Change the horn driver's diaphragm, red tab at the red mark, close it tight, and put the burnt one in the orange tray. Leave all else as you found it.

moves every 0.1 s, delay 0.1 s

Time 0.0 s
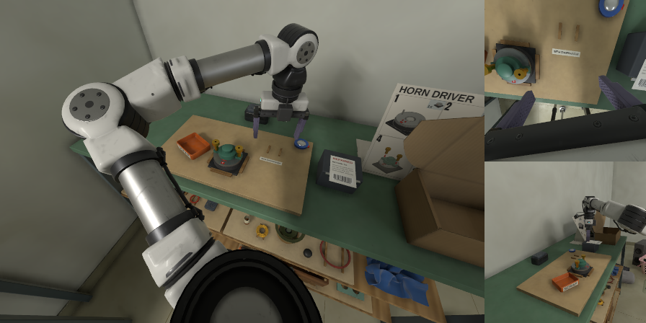C548 R526588350498600502600502497110e447544310

hold
R500498500
R500493500e500493500
R500486500e500486500
R500480500e500480500
R500475500e501477500
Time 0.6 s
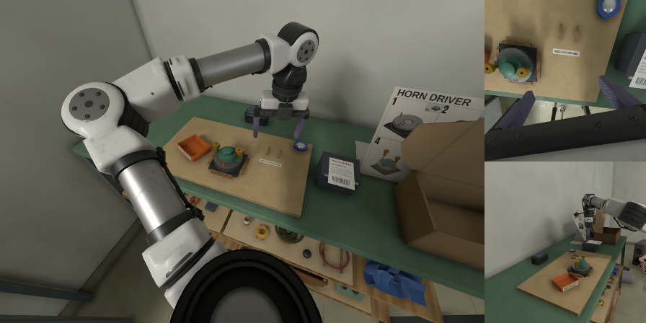C548 R526588350498600502600502497110e447545310

R500473500e501475500
R500474500e501475500
R500477500e500477500
R500478500e500478500
R500479500e500479500
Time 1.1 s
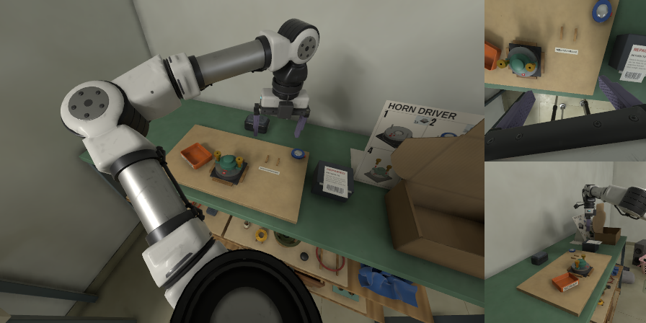C548 R526586350498600502600502497110e447545310

R500479500e500479500
R500480500e500479500
R500479500e500479500
R500480500e500479500
R500479500e500479500
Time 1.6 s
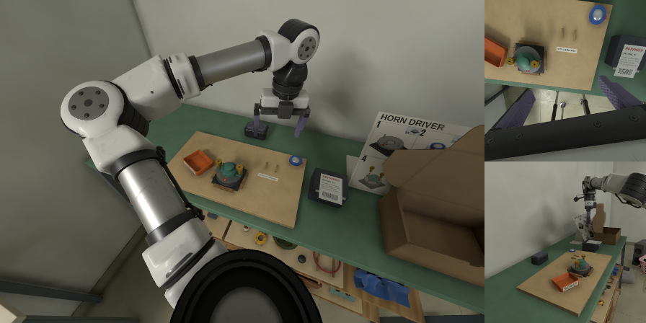C548 R526586350498600502600502497110e447544310

R500481500e500480500
R500485500e499482501
R500492500e499488501
hold
hold
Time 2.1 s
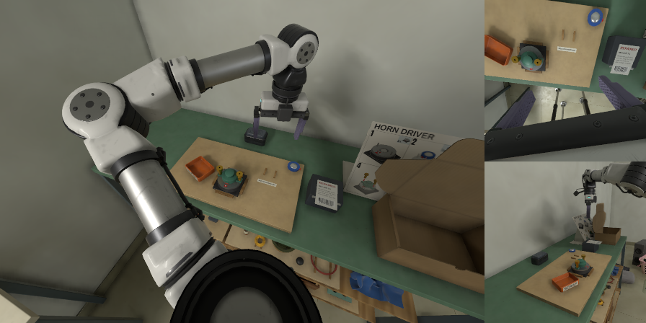C548 R526589350498600502600502497110e447545310

hold
hold
hold
B495501503
B482504512
B467507522
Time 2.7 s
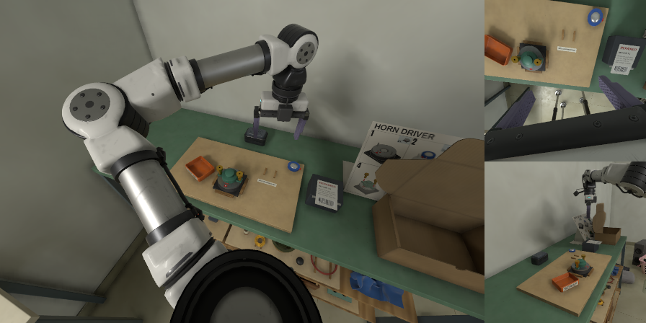C548 R526589350498600502600502497110e447544310

B458508527
B461508525
B473506517
hold
hold
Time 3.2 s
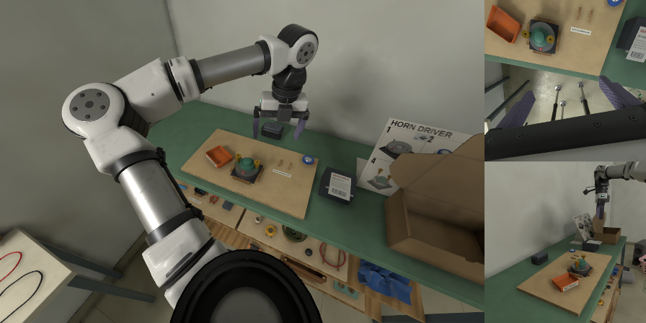C548 R526588350498600503600502497110e447545311

hold
hold
hold
hold
hold
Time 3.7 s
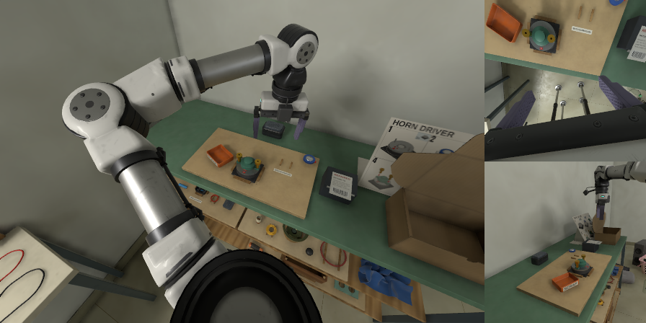C548 R526588350498600502600502497110e447544310

hold
hold
R499506504498517499460
R497513508497534498460
R496518511497546499460
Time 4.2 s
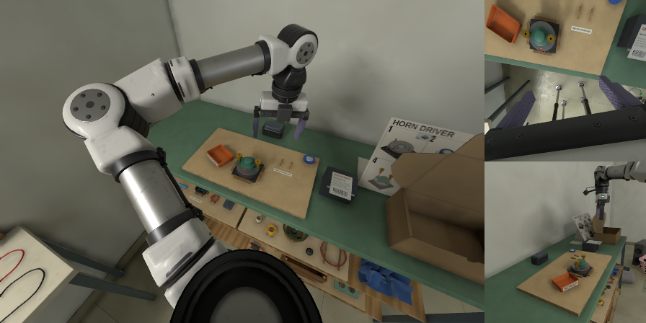C548 R526589351498600502599502489110e447546311

R495518512499551500460
R496519513500553500460e499513504
R495519513500553500470e498511502
R495519513500554500500e498507501
R495519513500554500500e498507501
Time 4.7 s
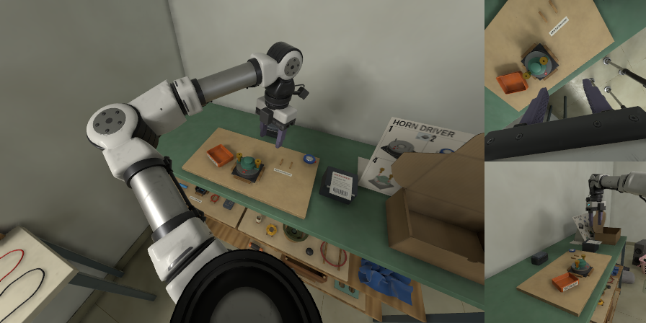C548 R524598357500600500555500416052e446556314

R495519513500554500500e499511503
R495519512500553500500
R495520512500554500500
R495520513500554500500
R495519513500554500500
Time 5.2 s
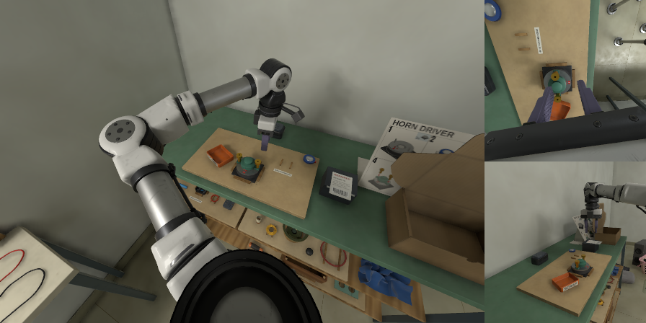C548 R521609363500600500463500407042e446564316

R495519513500553500500
R495519512500554500500
R495519512500554500500
R495520513500554501500
R496522512500551501500
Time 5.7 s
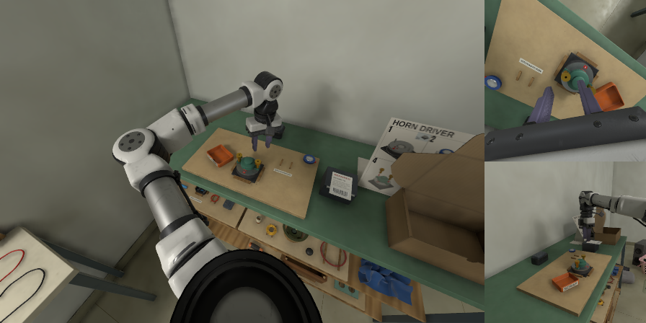C548 R519618370500600500403500477042e446573318

R497523509500536500500
R498522505500520500500
R499515501
R500506500501502500500
hold
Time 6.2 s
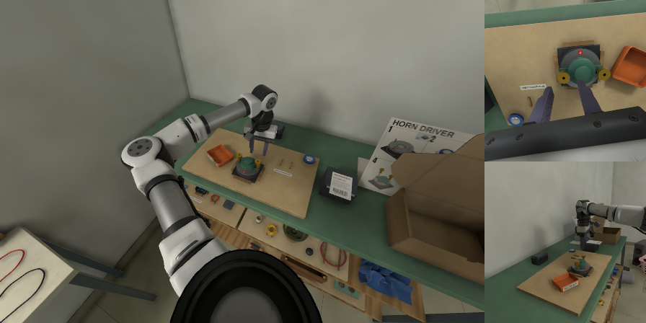C548 R517629374500600499405500531042e447578319

R500499500
hold
hold
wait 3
R501510500
R502521500
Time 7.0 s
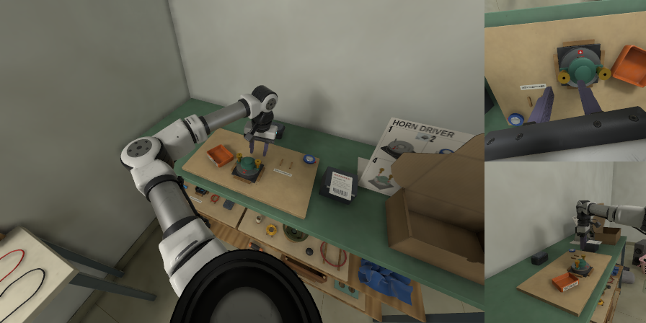C548 R517629374500600500405500531042e446579319

R502526500499500500500
R502524500e502516501
R501522500
R500520500
R499512500
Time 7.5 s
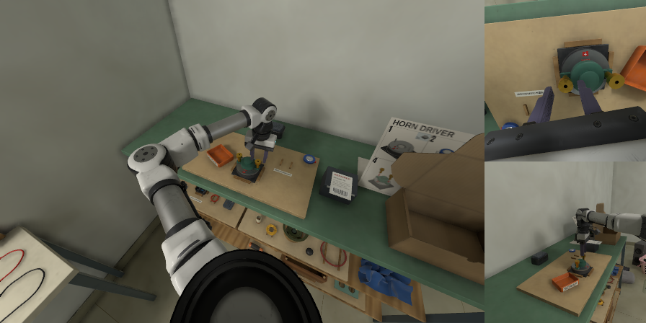C548 R518640374500600499405500531042e447585319

hold
R500500500
R501499500500500500476
hold
R500500500
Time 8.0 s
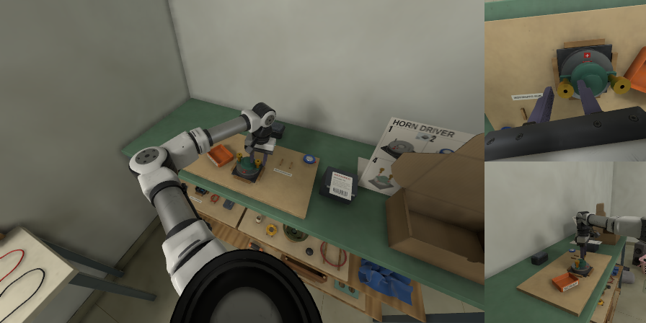C548 R518643374500600499405500531042e447586319

hold
hold
hold
hold
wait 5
R501501500501476500500
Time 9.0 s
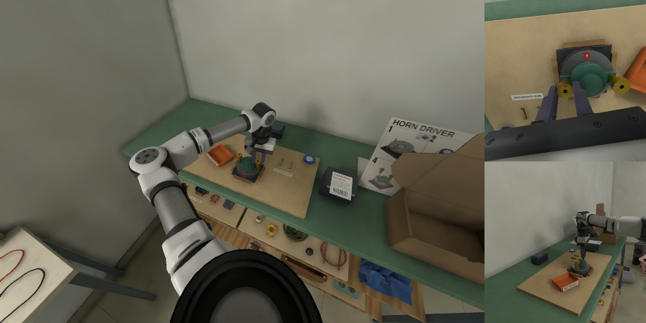C548 R518643374500600500405500531026e447586319

R500501499501451500500
R500501499501438500500
R500501499500437500500e501507500
R501501499500437500500
R501501499500438500500
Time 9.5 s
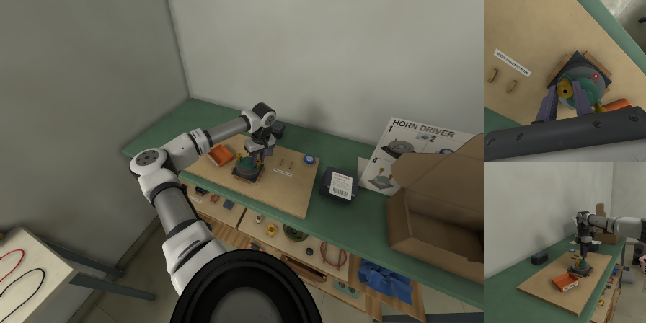C548 R518643374500600500416500446026e447587319

R501501499500438499500
R501501499501437499500e500508499
R501501499501437500500
R500501499500437500500
R500501499500437500500
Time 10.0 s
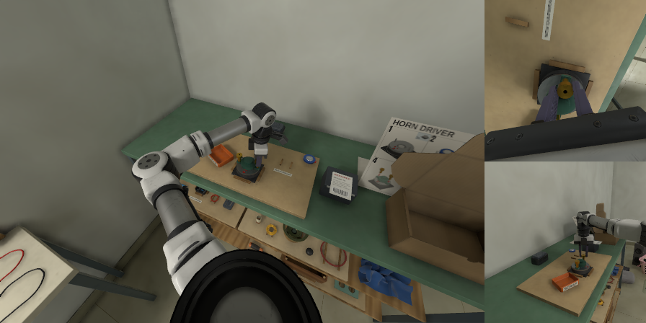C548 R518643374500600501499501400026e447590318

R500501499500437500500e501510499
R500501499500437500500
R501501499501437500500
R501501499501438500500
R501501498501438500500
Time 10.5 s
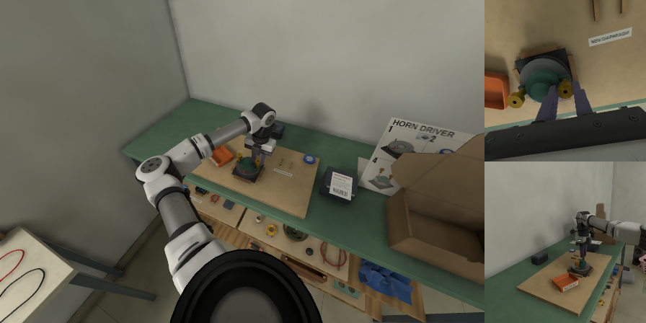C548 R518643374500600500594500465026e448594318

R501501498500437500500
R501501499500437500500e499497500
R501501499500437500500
R501501499500437500500
R501501499500437500500
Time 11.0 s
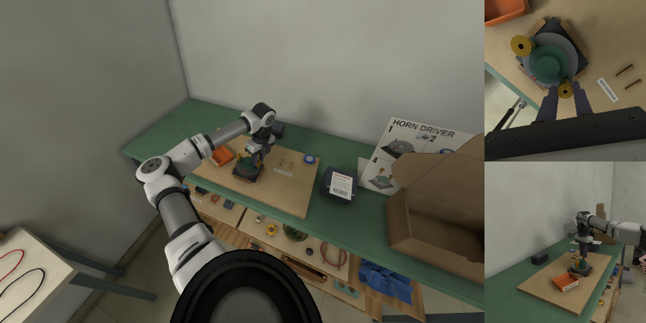C548 R518643374500600500573500568026e448594318

R501501499500438500500
R501501499501438500500
R501501499501441500510
R501501499500461499508
hold
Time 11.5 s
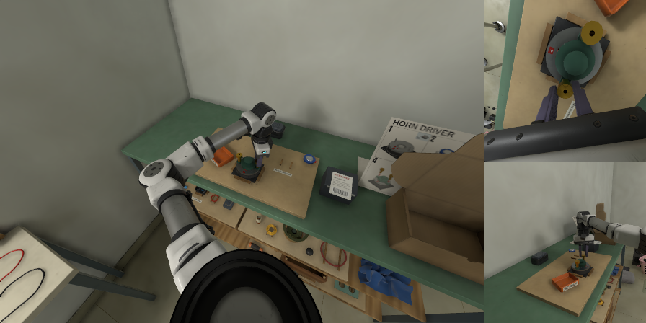C548 R518643374500600500477500597026e449597318

hold
R501501499500500500500
hold
R500500500500504500500
R500500500500525500500
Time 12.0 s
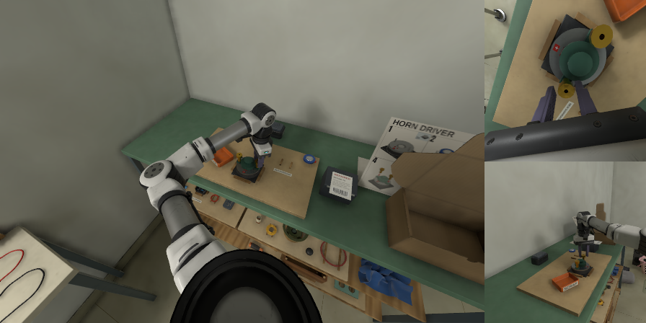C548 R518643373500600500471500596034e449598318

R500500500500547500500e499496500
R500499500500559500500
R500499500499562500500
R500500501499563500500
R500500500500563500500
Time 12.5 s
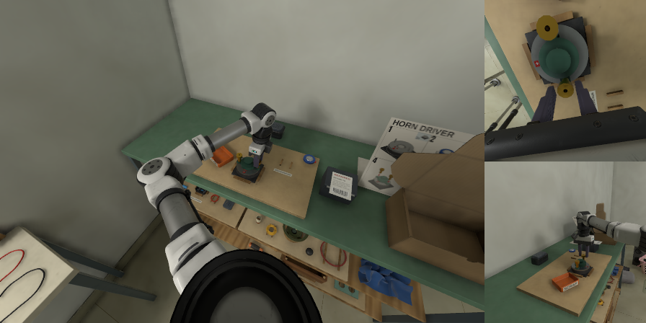C548 R518643373500600500555500583034e448595318

R500500500500562500500e499496500
R500500500499562500500
R500500500499562500500
R500500500500562500500
R500500500500562500500
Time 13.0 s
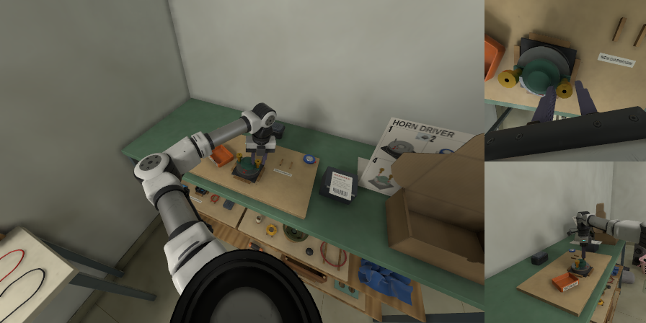C548 R518643373500600500599500488034e447592319

R500500500499563500500
R500500500499563500500e498497499
R500499500499562499500
R500500500499562500500
R499500501500562500500
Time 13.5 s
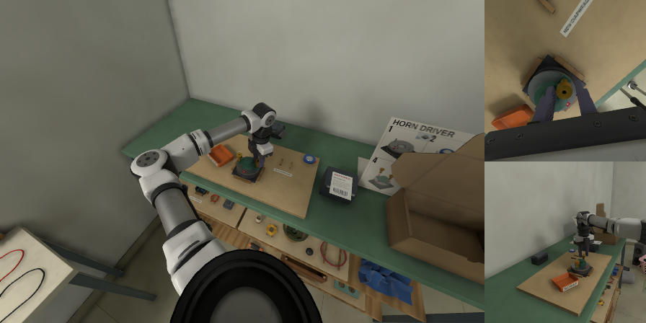C548 R518643373500600500534500406034e447588319

R500500500500563500500
R500500500499562500500e500499500
R500500500499562500500
R500500500499562500500
R500500500500563500500
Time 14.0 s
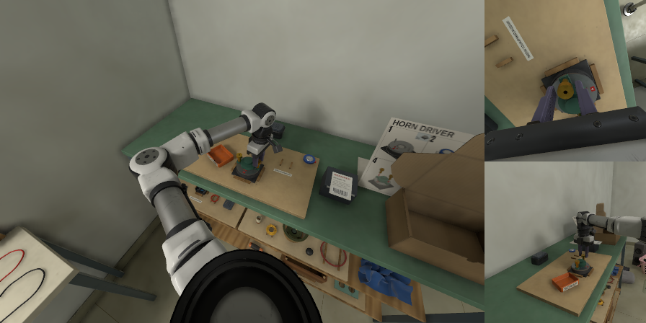C548 R518643373500600500431500428034e447587319

R500500500500563500500
R500500500500562500500e500500500
R500500500500562500500
R500500500499562500500
R500500500499558501487
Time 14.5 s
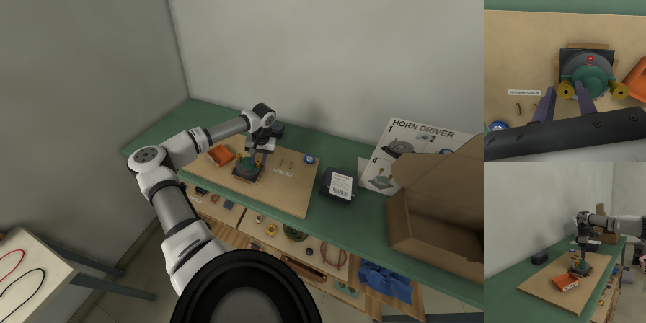C548 R518643373500600500405500530034e446585319

R500500500500538500500
R500500500500516500500
hold
hold
hold
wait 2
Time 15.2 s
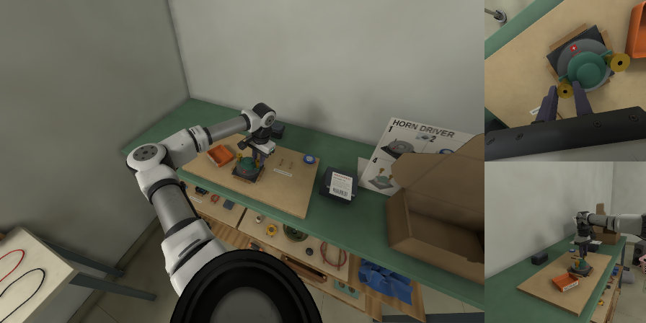C548 R518643374500600500427500569026e447584319

R500500500500475500500
R500500499500450500500e499504499
R500500499501438500500
R501500499501438500500
R501500499500438500500
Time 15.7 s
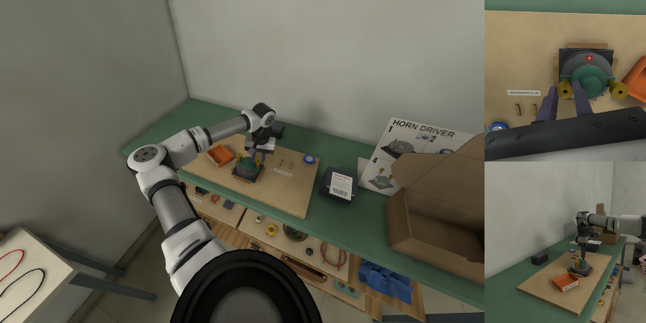C548 R518643373500600500400500509026e447584319

R501500499500438500500e502505501
R501500499500438500500
R501500499501438500500
R501500499501437500500
R501500499501437499500
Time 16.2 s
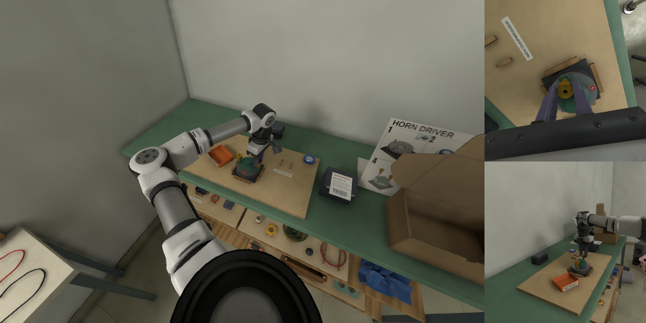C548 R518644374499600500447500415026e447586319

R501500499501438499500e501508500
R501500499501438499500
R501500499501438499500
R501500500501438499500
R501500500500437500500
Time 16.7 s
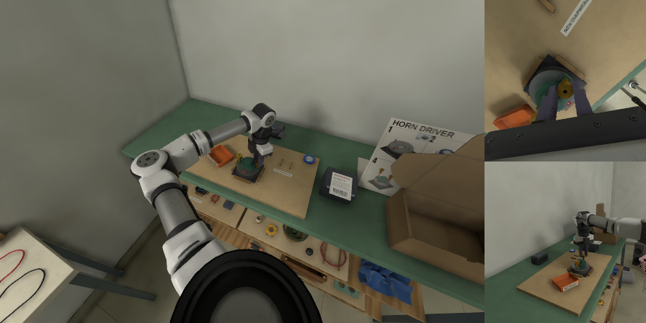C548 R518643374500600500552500415026e447589318

R501500499500437500500
R501500499501438500500e500508499
R501500499501438500500
R501500499501437500500
R501500499500437500500
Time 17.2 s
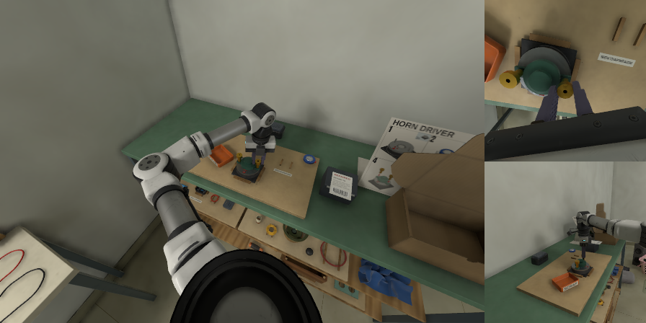C548 R518643374500600500600500509026e447591318

R501500499500438500500
R501500499500438500500e501510499
R501500499501438500500
R501500499501438500500
R501500499501438500500
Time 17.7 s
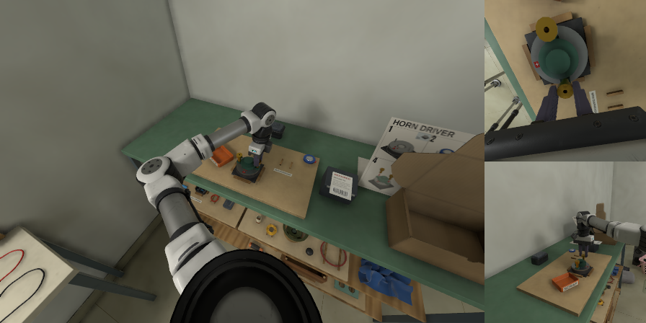C548 R518643374500600500537500593026e448595318

R501500499500441500510
R501500499500462500508
R501500499500485499500
hold
R500500500500500500500
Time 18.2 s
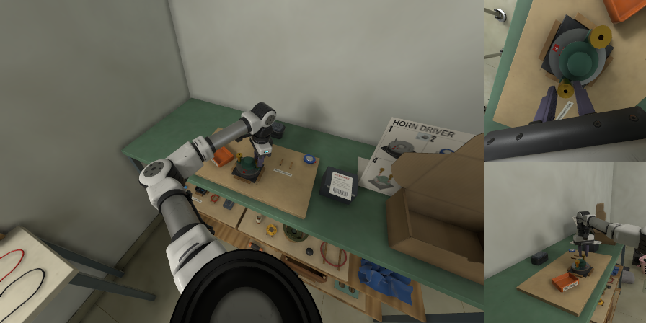C548 R519643373500600500471500596035e448597318

hold
R500500500500504500500e501503500
R500500500500525500500e499500499
R500500500500547500500
R499500500500560500500
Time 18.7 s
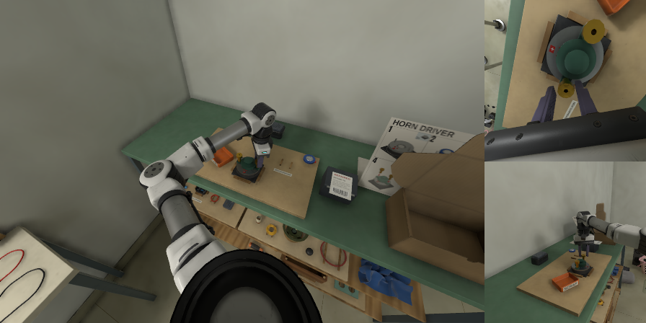C548 R518643373500600500493500600034e449598318

R500500500500562500500
R500500500499562500500
R500499500499562500500e500495501
R500500500500563500500
R500500500500563500500
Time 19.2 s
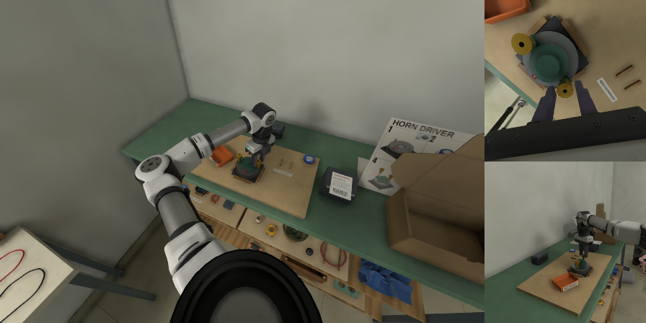C548 R518643373500600500585500552034e448593318

R500500500500562500500
R500500500499562500500
R500500500499562500500e499496500
R500500500499562500500
R500500500500562500500
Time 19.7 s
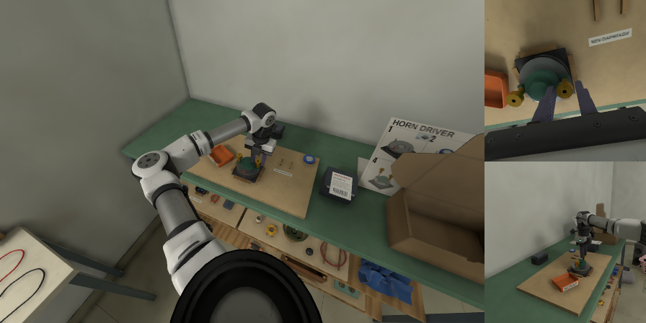C548 R518643373500600500585500447034e447589319

R500500501500563500500
R500500500499563500500e501497501
R500500500499562500500
R500500500499562500500
R500500500500562500500
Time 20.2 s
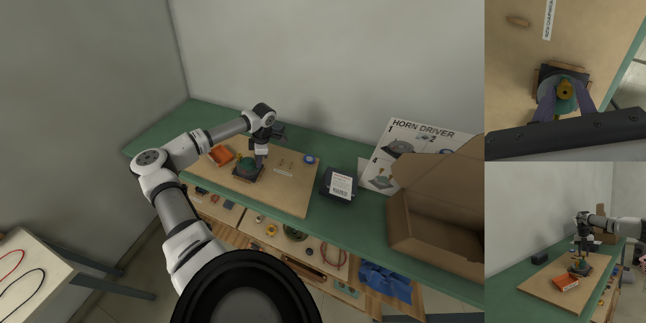C548 R518643373500600500490500400034e447587319

R500499500500563500500
R500500500499563500500e500500500
R500500500499562500500
R500500500499562500500
R499499500500562500500
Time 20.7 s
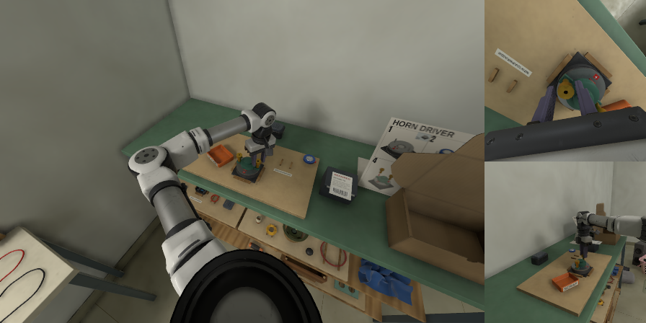C548 R518643373500600500407500464034e447586319

R500500500500562500500
R500500500500562500500
R500500500500559500487e500499500
R500500500500538500500
R500500500500515500500
